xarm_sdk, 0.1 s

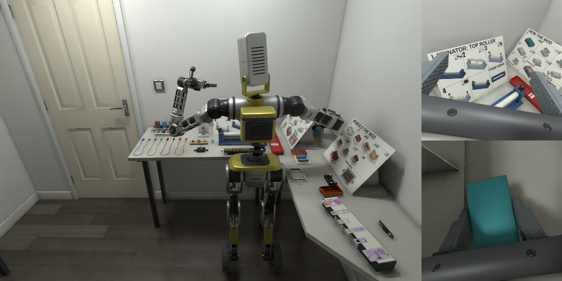R 514 -556 57, 63 7 -77, 13 -99 1, 53. L 342 266 474, 71 -67 -23, -70 -72 -4, 110. Base. Camera -1262 185 868, 89 5 -45, 3 -100 -4
right.set_servo_cartesian([513.8, -556.2, 56.8, 178.9, -39.5, 8.2])
right.set_gripper_position(413)
left.set_servo_cartesian([341.7, 265.9, 474.4, -170.2, -76.5, -53.6])
left.set_gripper_position(850)
base.move(0.0, 0.0, 0.0)

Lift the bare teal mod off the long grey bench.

right.set_servo_cartesian([496.1, -568.9, 108.5, 175.4, -33.6, 8.3])
right.set_gripper_position(336)
left.set_servo_cartesian([341.6, 266.2, 474.4, -170.2, -76.5, -53.6])
base.move(-0.2, 0.0, 0.0)
